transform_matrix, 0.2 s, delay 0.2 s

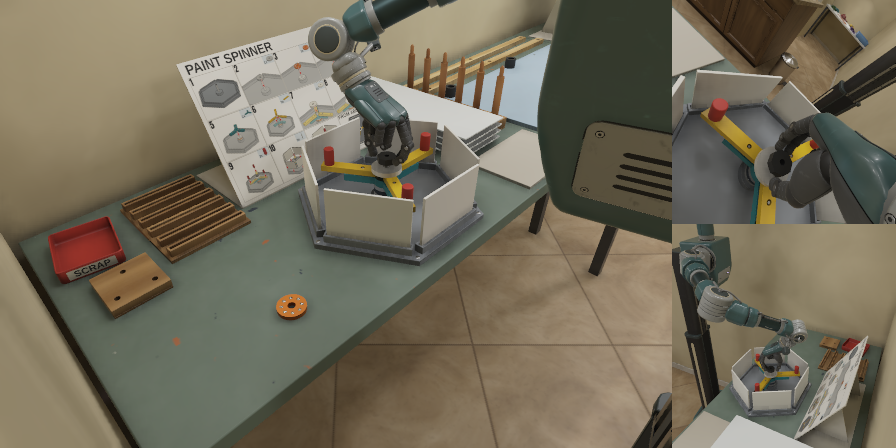R 444 -304 106, 0 1 -100, -100 4 0, 36, tips 13 21 124, 25 71 125, 7 74 125, -10 42 56, -22 41 51. Base. Camera 59 376 529, 48 -64 -60, -82 -57 -5
matrix: -0.042 -0.999 -0.001 0.444 -0.999 0.042 0.007 -0.304 -0.007 0.001 -1.000 0.106; gripper: 0.036; thumb: 0.013 0.021 0.124; index: 0.025 0.071 0.125; middle: 0.007 0.074 0.125; ring: -0.010 0.042 0.056; little: -0.022 0.041 0.051
base: 0.000 0.000 0.000

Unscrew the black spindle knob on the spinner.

matrix: -0.788 -0.615 -0.002 0.445 -0.615 0.788 0.007 -0.303 -0.003 0.007 -1.000 0.107; gripper: 0.042; thumb: 0.014 0.018 0.124; index: 0.023 0.076 0.126; middle: 0.006 0.076 0.125; ring: -0.010 0.042 0.062; little: -0.021 0.040 0.056
